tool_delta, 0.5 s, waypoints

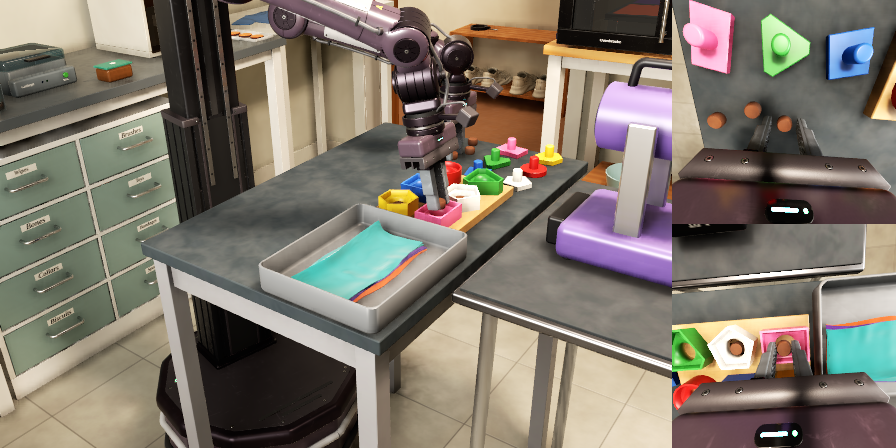R 149 509 1085, 16 98 -13, -61 0 -79, 21. L 225 552 1420, 0 100 0, -61 0 -79, 35. Base. Camera 570, -2 45 89, 100 5 0

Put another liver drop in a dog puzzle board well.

R499501502500500500499 L500501501500500500500 B500500500
